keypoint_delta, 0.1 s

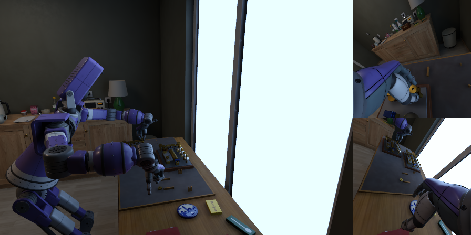R -98 543 844, 0 100 0, 30 0 95, 47, tips 15 4 124, 15 89 126, 7 43 74, -10 40 66. L -282 651 1716, 2 100 4, 75 1 -67, 21, tips 15 -28 124, 24 -63 126, 6 -64 126, -10 -40 66. Base. Camera 748, 0 27 96, 100 0 0

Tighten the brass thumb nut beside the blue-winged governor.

R500500500501500504498500495t500501500i500500500m500500500r500500500 L500500499488500511514500489t501485496i499505498m500505497r500500497 B500500500
